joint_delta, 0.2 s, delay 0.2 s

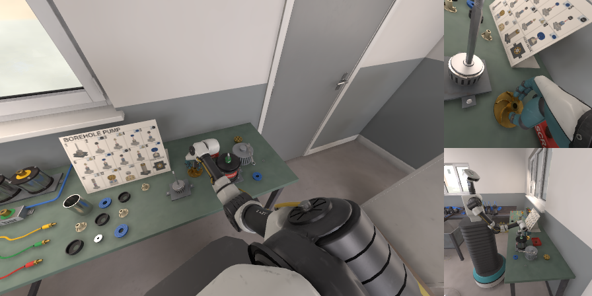R joints 26 6 76 25 -70 -34, 571 -216 36, 0 1 -100, 86 52 0, 36, tips 15 22 124, 24 72 125, 6 72 125, -10 40 66, -22 39 59. Torso joints 412. Base. Head -35 45. Camera 62 -50 716, 57 -40 -71, -57 -82 0

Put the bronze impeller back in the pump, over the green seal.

R499499492500510495500t500500501i499500500m500499500r500500500l501500499 B500500500
